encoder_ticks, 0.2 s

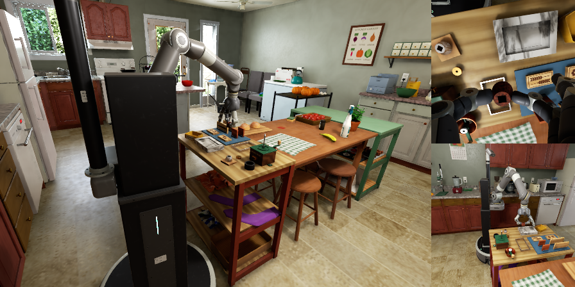R joints 49 32 -25 91 1 70 -94, 311 -543 968, 9 -1 -100, 99 -10 9, 29, tips 0 -28 159, 30 95 176, 0 24 161, -30 95 176. Torso joints 708. Base. Camera -796 77 1362, 83 -40 -38, -42 -91 3
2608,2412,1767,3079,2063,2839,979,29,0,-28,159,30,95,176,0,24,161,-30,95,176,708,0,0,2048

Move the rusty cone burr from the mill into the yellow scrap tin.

2558,2413,1779,3098,2085,2802,1047,15,0,-10,149,30,94,176,0,-3,145,-30,95,176,708,0,0,2048
